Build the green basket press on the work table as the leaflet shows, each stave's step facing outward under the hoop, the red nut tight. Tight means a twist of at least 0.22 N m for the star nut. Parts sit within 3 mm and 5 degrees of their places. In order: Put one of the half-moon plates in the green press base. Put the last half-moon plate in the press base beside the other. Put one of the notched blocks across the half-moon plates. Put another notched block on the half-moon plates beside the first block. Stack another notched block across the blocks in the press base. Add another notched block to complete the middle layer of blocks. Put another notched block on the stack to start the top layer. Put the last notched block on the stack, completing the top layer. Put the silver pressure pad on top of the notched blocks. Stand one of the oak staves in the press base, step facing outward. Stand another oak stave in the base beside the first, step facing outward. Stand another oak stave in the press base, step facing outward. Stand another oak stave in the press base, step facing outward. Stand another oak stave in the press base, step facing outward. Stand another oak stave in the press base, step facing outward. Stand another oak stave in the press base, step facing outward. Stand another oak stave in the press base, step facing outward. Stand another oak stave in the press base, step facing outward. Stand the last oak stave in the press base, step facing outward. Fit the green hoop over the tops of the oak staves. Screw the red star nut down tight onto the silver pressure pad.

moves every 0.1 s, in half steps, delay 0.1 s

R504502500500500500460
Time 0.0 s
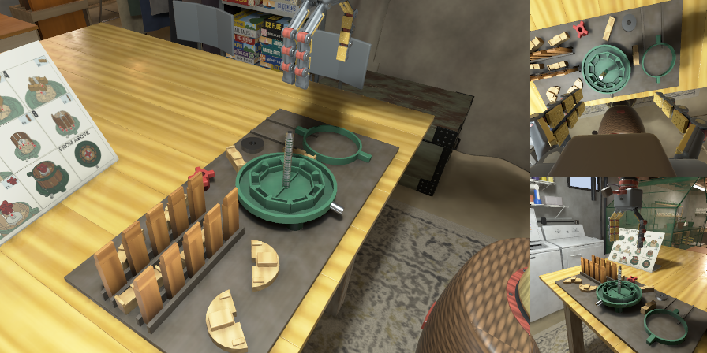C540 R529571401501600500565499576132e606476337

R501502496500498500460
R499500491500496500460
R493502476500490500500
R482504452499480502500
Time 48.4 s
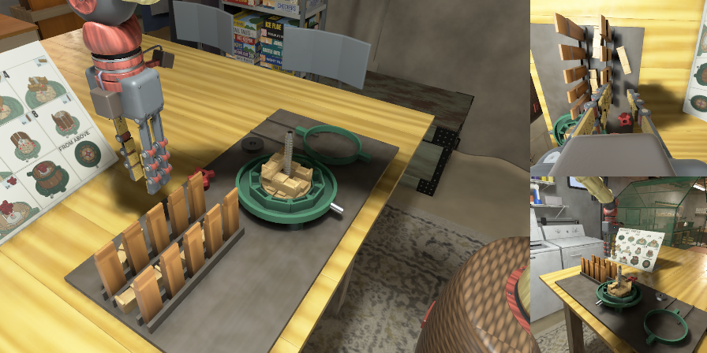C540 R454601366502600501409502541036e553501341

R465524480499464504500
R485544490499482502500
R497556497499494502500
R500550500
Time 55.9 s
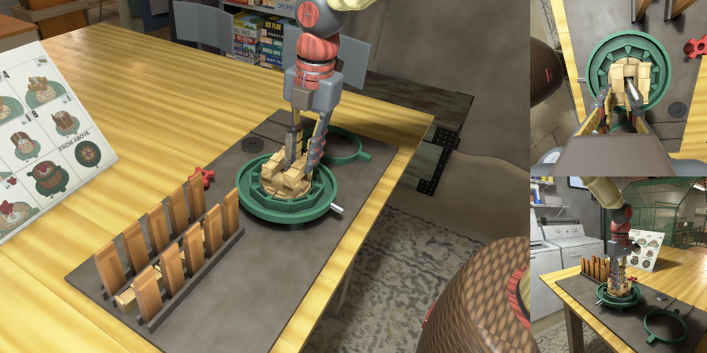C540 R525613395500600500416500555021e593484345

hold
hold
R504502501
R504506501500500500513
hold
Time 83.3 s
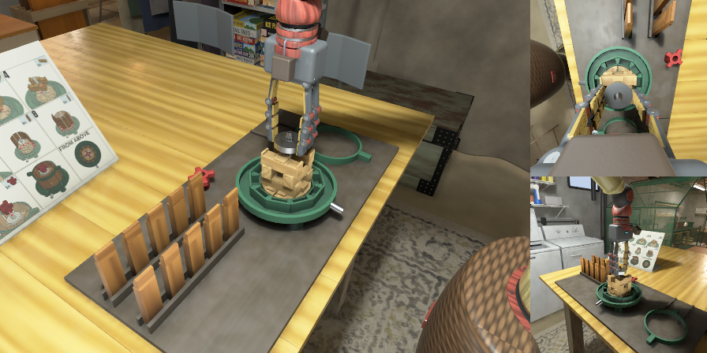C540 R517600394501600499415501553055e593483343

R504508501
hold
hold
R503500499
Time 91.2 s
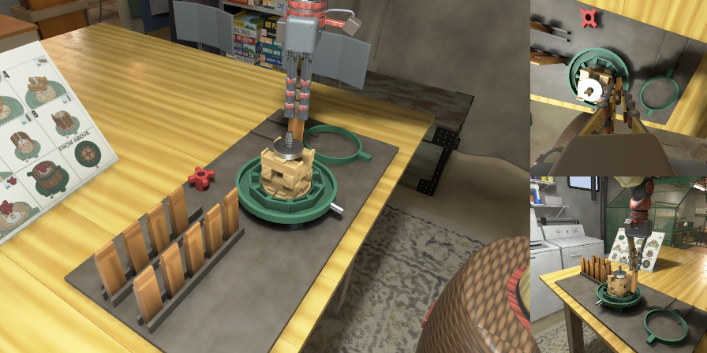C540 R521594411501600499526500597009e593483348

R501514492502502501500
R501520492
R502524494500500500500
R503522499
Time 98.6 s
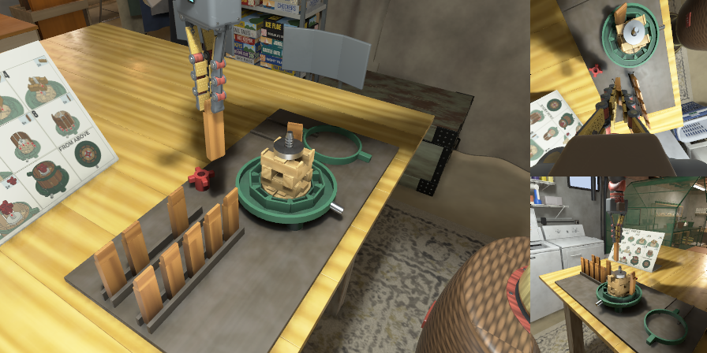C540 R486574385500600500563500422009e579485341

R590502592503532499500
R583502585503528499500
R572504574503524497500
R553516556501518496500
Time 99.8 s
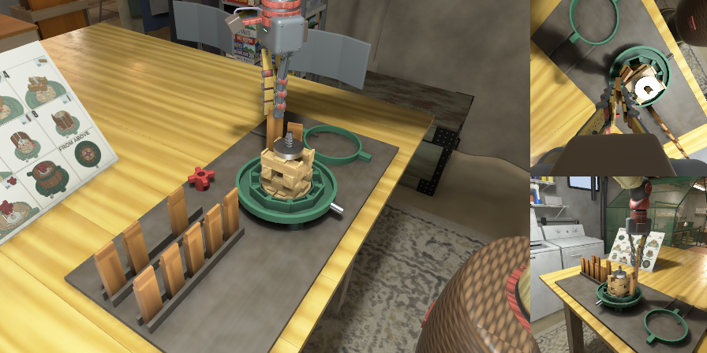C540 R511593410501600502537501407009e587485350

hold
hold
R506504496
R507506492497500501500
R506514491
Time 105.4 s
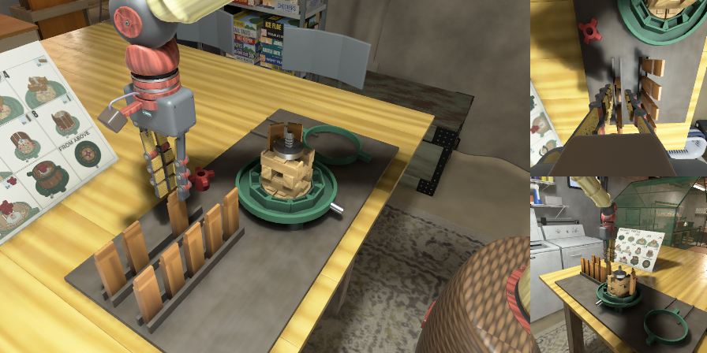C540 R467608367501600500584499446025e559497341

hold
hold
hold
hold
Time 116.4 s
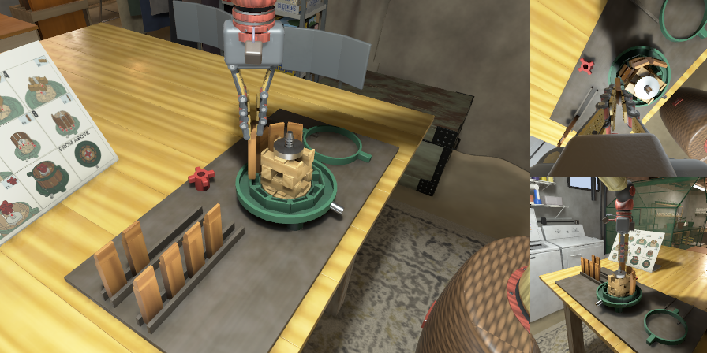C540 R500594394501600500600499506009e584485345

R513514501
R510518502
R506522500501500498500
R504522500
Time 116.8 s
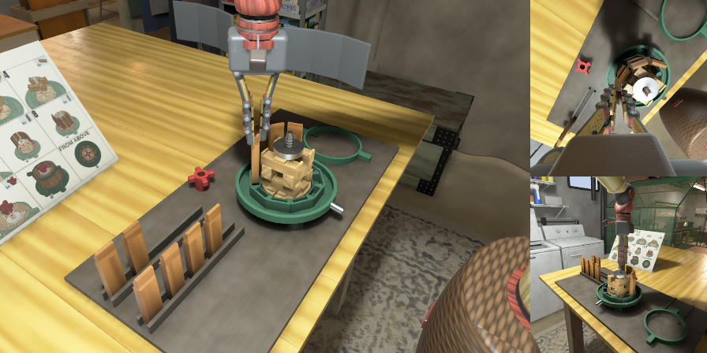C540 R501597394501600500600499506009e584485345

R502516501500500500500
R504508501
R504502500
hold
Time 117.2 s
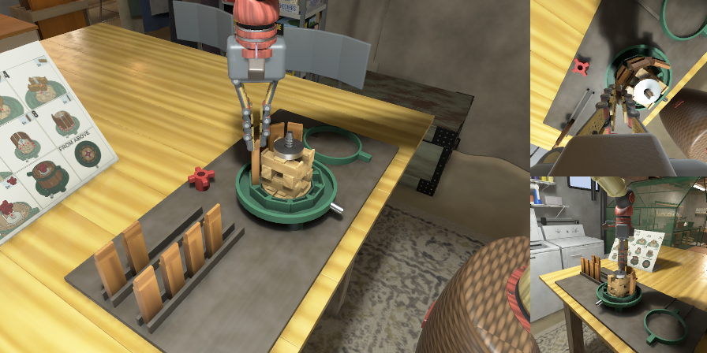C540 R501599394502600500600498506009e583486346

hold
hold
R502502501
R502504501
R504508500
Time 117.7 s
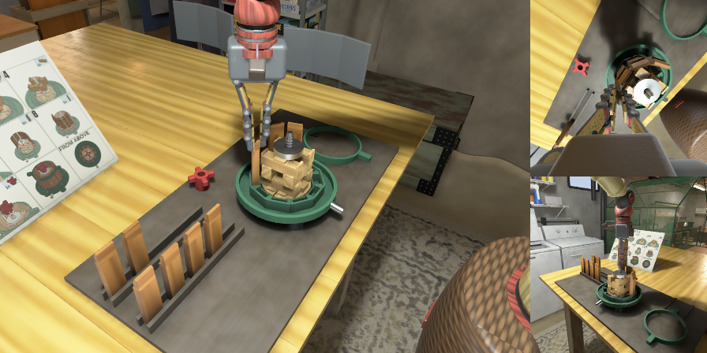C540 R501600394502600501600498506009e583486346

R504512500499500502500
R504510500
R504506501500500500513
hold
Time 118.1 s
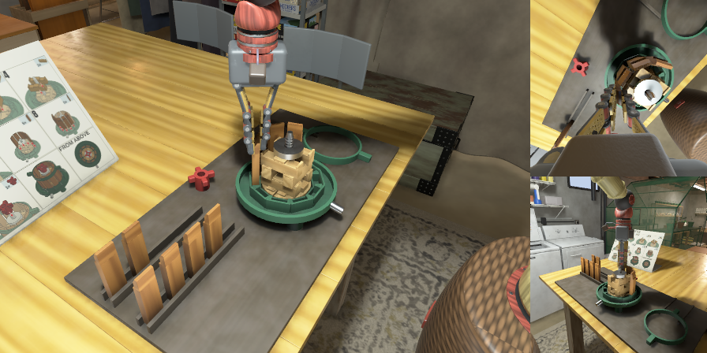C540 R502602394501600500600499506009e582487346

R503502499
hold
hold
hold
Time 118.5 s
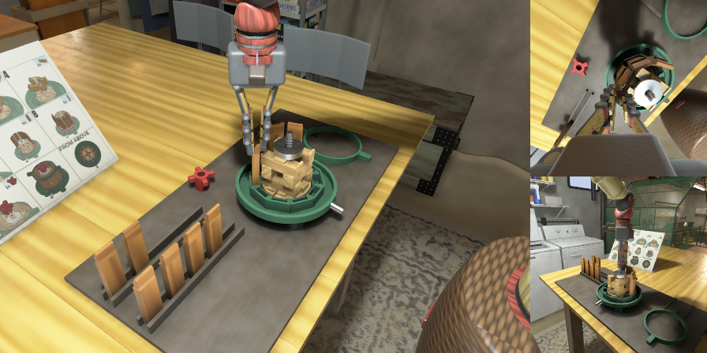C540 R502602394502600500600498506014e582487346

hold
hold
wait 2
R504492501
R504480501499500502503
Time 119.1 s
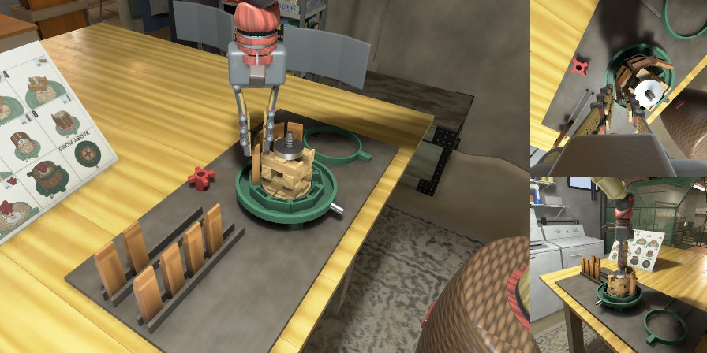C540 R502602394502600500600498506022e582487346

R503462499
R500454494500502500500
R492464477500508500500
R482482458500516500503
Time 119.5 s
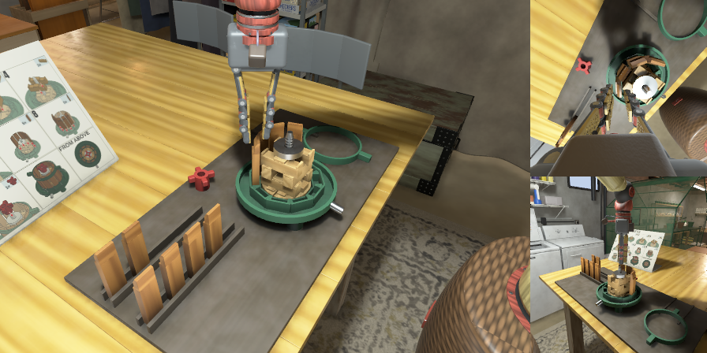C540 R501593393501600500600499505024e585485345

R467496431498526499500
R455500409498534499500
R450502394500540500500
R449500389499542502500
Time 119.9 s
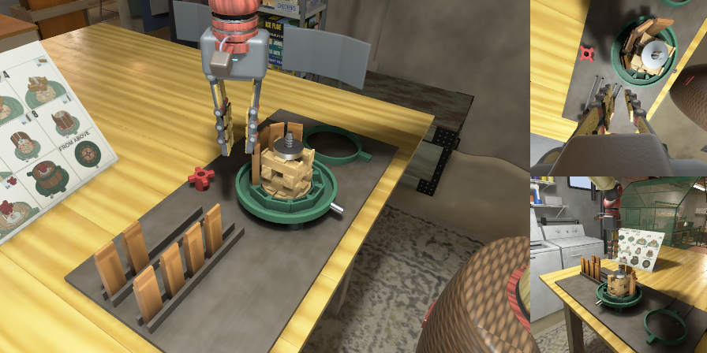C540 R492592376501600500599499483025e582485340

R450500392499542502500
R454500400497540501500
R462502418497532501500
R471506439497524501500
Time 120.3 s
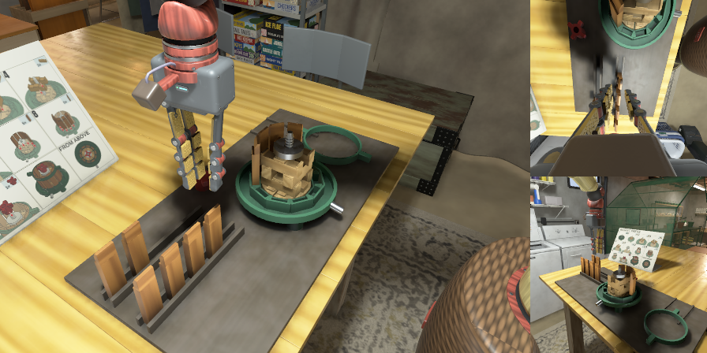C540 R481592354501600501589499455025e577486333

R483520461499514502500
R495534481499508502500
R502546494
R502546501
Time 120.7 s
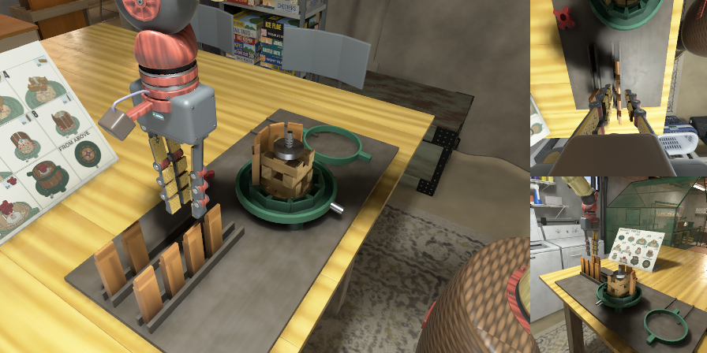C540 R478597346501600501584499446025e573488331

R502534501
R503516499
R504504500
hold
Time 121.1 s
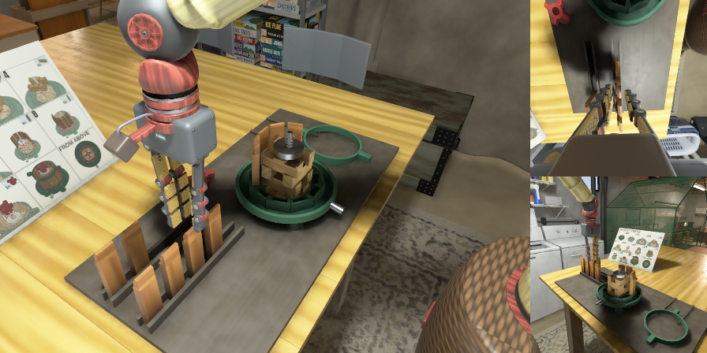C540 R477603346501600500584499446025e571490331

hold
hold
R504508501
R504516500
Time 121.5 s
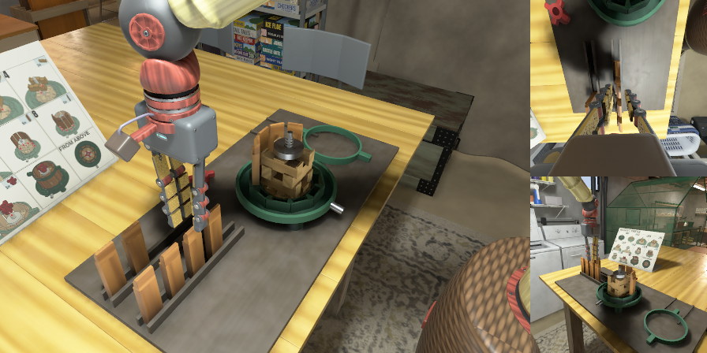C540 R477603346501600500584499446025e571490331

R504528500
R503536499500500500475
R504530500
R502518501
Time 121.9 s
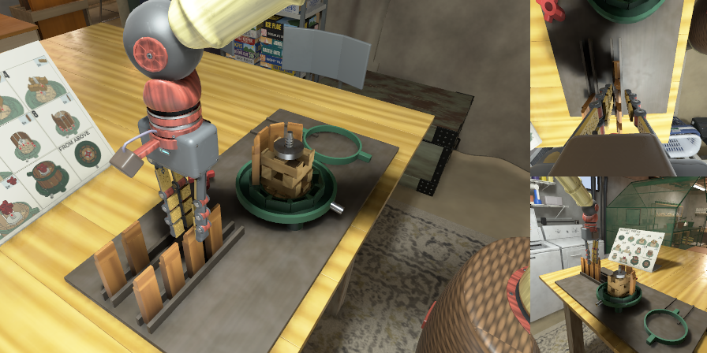C540 R478610346501600500584499446025e569491331

R504506501499500502500
hold
hold
hold
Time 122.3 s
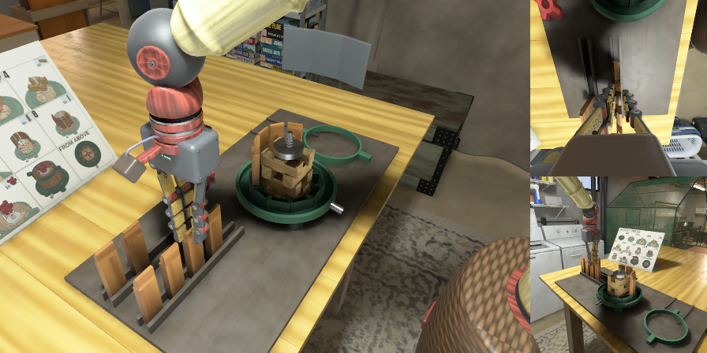C540 R478611346501600500584499446011e568492332

hold
hold
R503494499
R503482499
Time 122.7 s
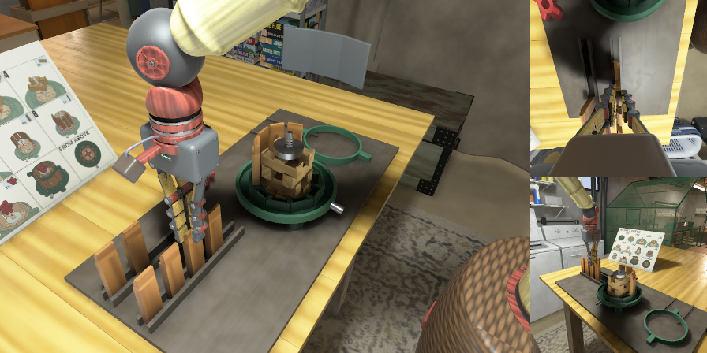C540 R478611346501600500584499446009e568492332

R504456500
R504428501
R504404501
R506394502500498500500
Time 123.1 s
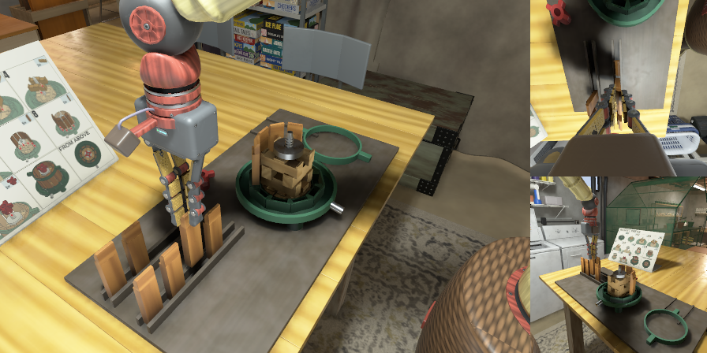C540 R477599346500600500584500446009e572489331

R508400507500492500500
R514414519501484498500
R529446540501462498500
R544476563500440500500
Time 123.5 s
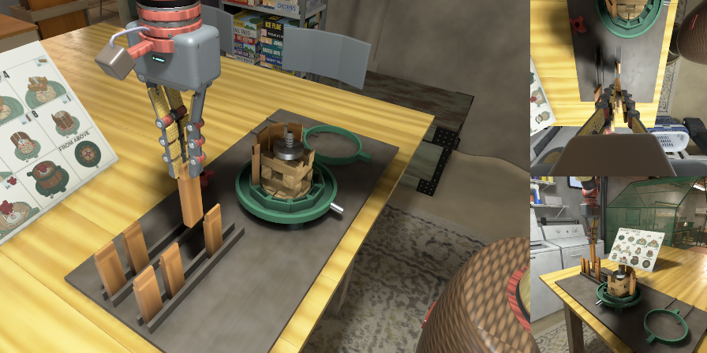C540 R479578349500600500589500455009e579484331

R560494582500424500500
R568498594500414500500
R570500595500410500500
R567504591503412499500
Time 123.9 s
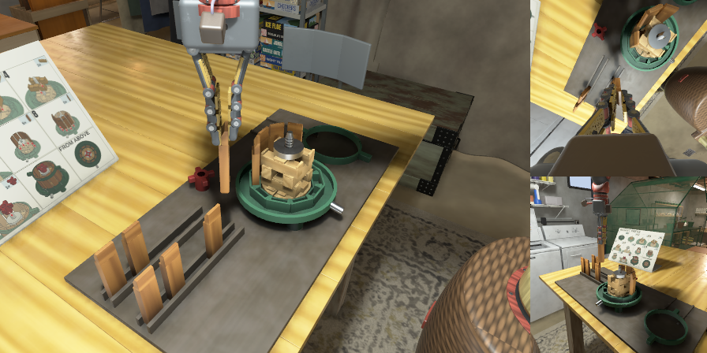C540 R492577367500600499599500512009e587481334

R556508576503424499500
R545520559503440499500
R529544540503462499500
R517564522503480499500
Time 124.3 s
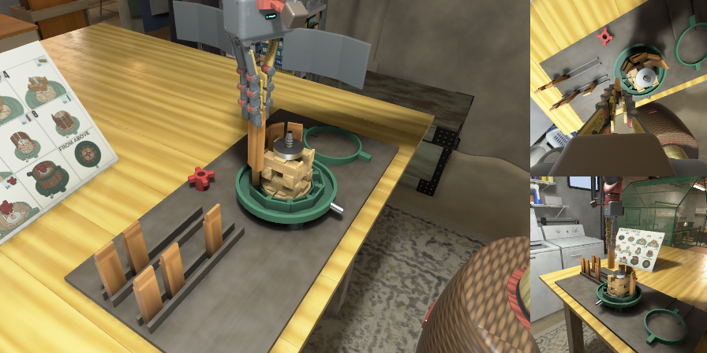C540 R503580382500600499580501559009e592480338

R508566507
R504554501
R504534500
R504516500
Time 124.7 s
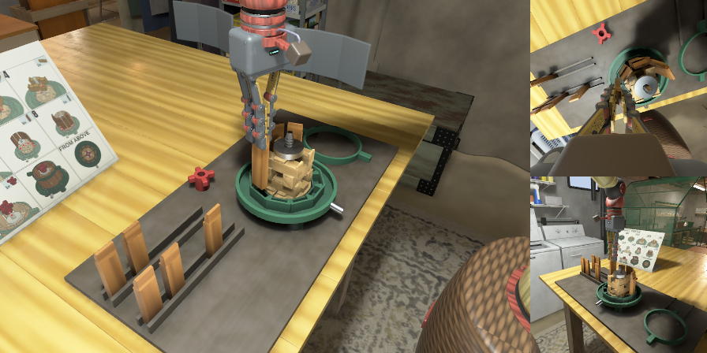C540 R504593384501600500577499564009e589483340

hold
hold
hold
R505504504
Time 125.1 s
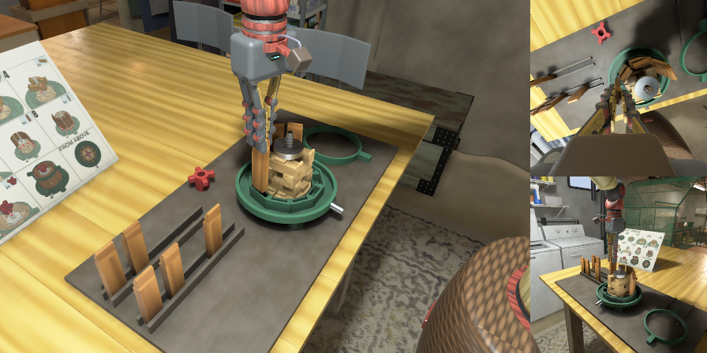C540 R504594384501600500577500564009e589483340

R509508506501498498500
R509514506
R507520503
R506524500
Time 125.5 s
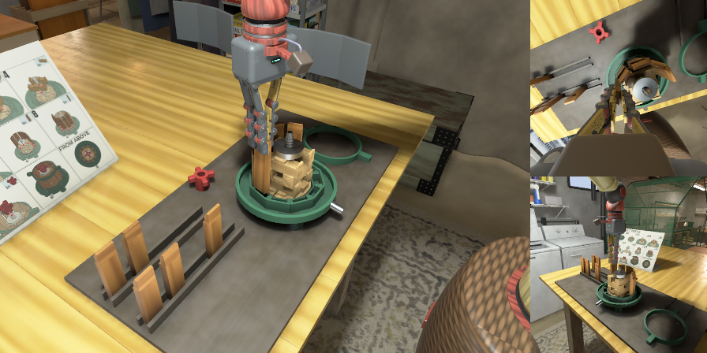C540 R505596385502600500577499564009e588483341

R504522500
R503514499
R502508501
hold
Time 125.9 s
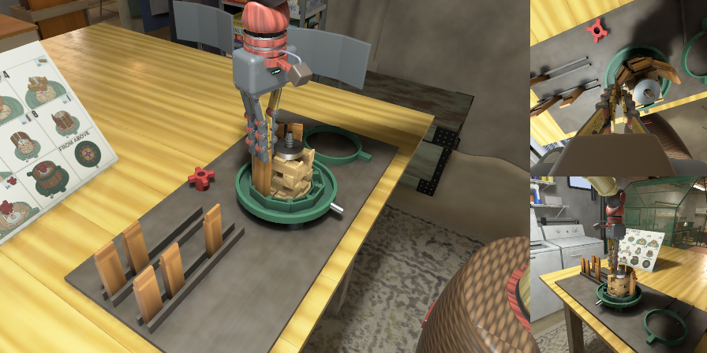C540 R505599385502600500577498564009e587484341

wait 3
R503504499
R504508500
R504512500
R504510500
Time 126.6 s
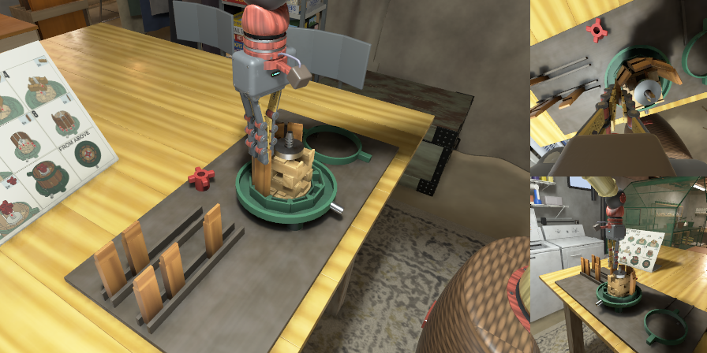C540 R505601385502600500577498564009e586484342

R503508499500500500513
hold
hold
hold
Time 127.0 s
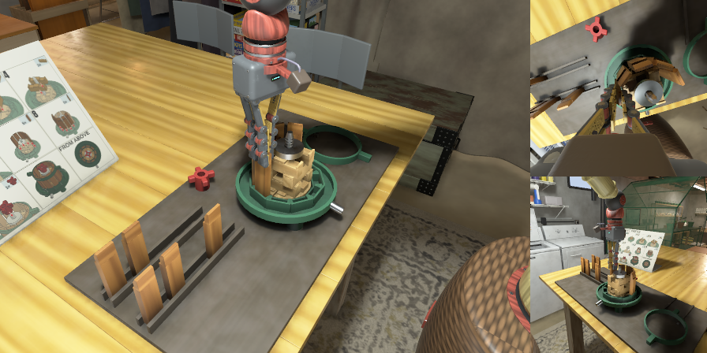C540 R505602385502600500577498564009e586485342

R504502501
hold
hold
hold
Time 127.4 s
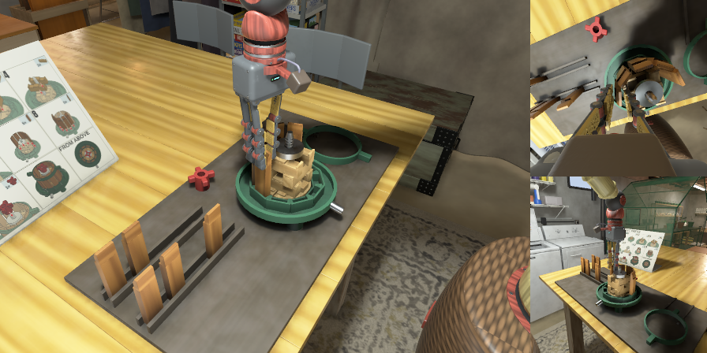C540 R505602385502600500577498564022e586485342

hold
hold
R503490499
R503478499500500500503
R501460498500498500500
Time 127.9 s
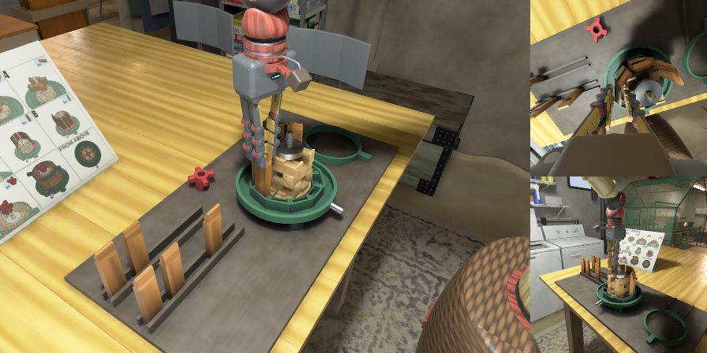C540 R505600385502600500577498564022e586485342

R498452495500494500500
R480464481499478502500
R459486462498460499500
R434498444498438499500
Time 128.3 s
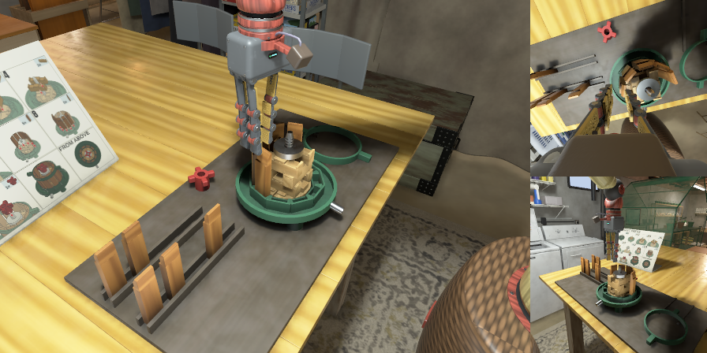C540 R501592382501600500568499573025e588483340

R415502427499418502500
R408502418499408502500
R405500415499406502500
R404500417499406502500
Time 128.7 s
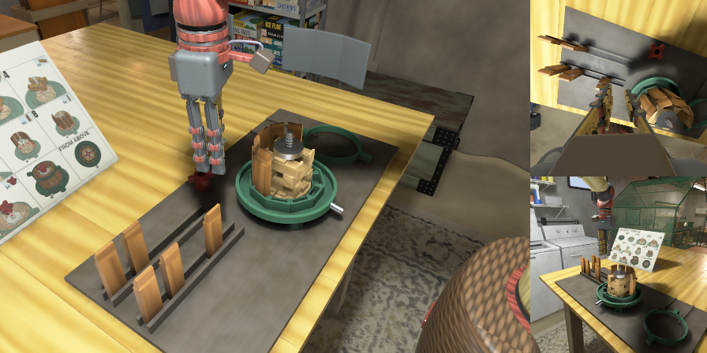C540 R482592366502600500514499599025e577486338

R404500417499404502500
R406502417499406504500
R409502421497410503500
R423502433497422501500
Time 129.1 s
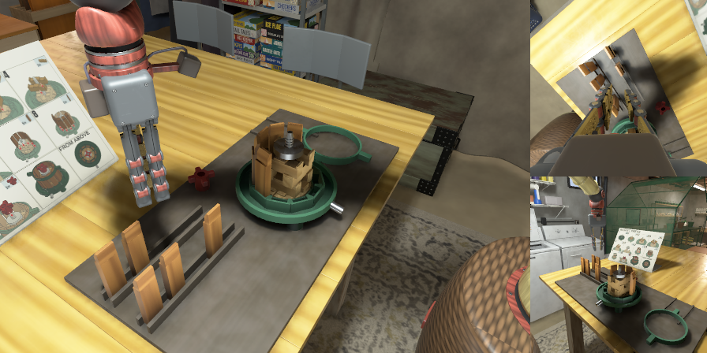C540 R460592348502600501446500584025e562493333

R440502446499438504500
R462514466499460504500
R483528483499480504500
R496544494499492502500
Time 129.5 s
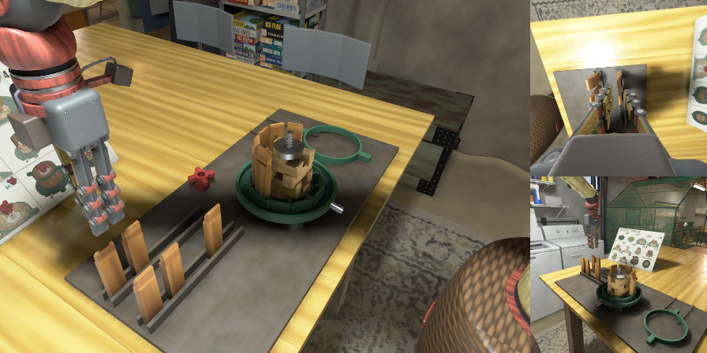C540 R449593338502600501418501557025e551501329

R500548500
R504538501
R504522500
hold
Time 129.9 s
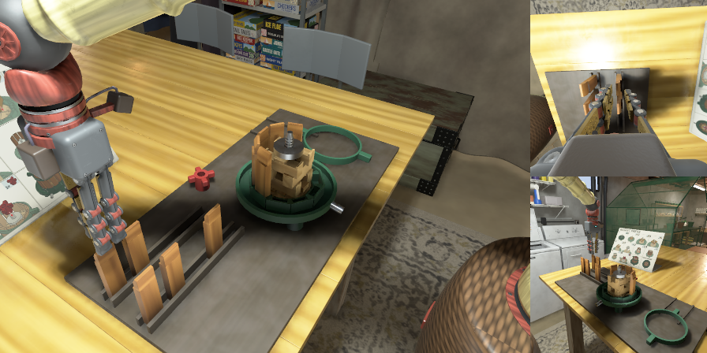C540 R448603337501600500416501554025e548504329

hold
hold
hold
R501508503
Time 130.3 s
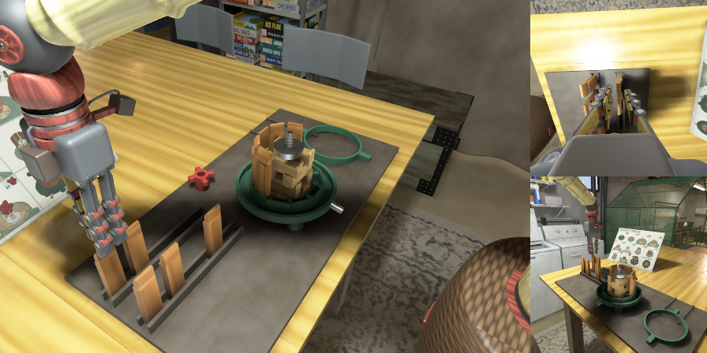C540 R448603337501600500416501554025e548504329

R502516501500502500500
R504528501
R504534500500502500475
R504528500
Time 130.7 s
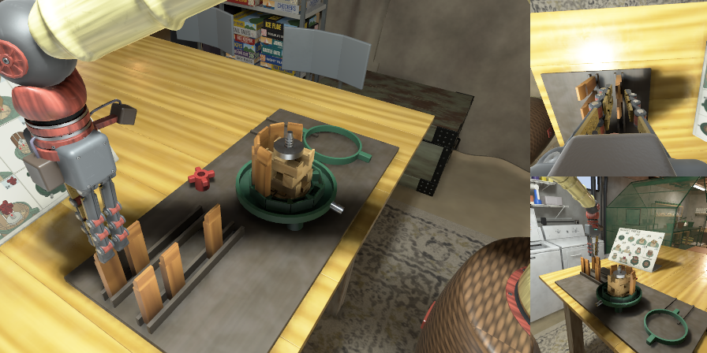C540 R448608337501600500416501555025e547505329

R503516499
hold
R504502501
R504500501
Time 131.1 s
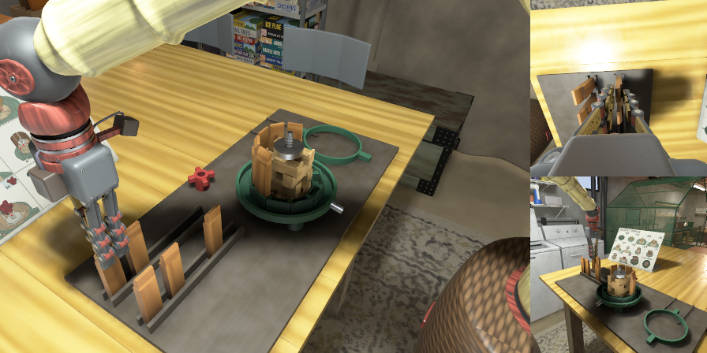C540 R447611337501600500417501555015e546506329

hold
hold
hold
R504494500
